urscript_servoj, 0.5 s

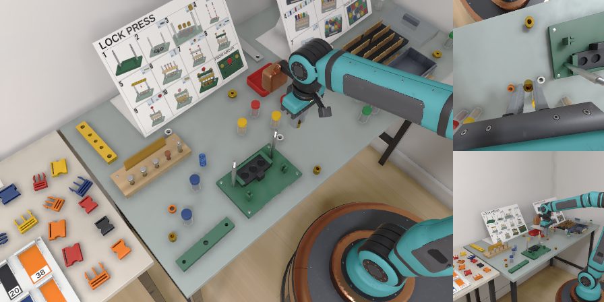R joints 19 -17 125 0 72 2, 442 -134 90, -1 -1 -100, 36 93 -1, 18. Camera 304 525 949, 26 -47 -84, -88 -48 0
servoj([0.3334, -0.2996, 2.1855, -0.0077, 1.2572, 0.0331])
rq_move(212)

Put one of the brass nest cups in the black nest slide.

servoj([0.0955, -0.2208, 1.9999, -0.0008, 1.3638, 0.2691])
rq_move(255)
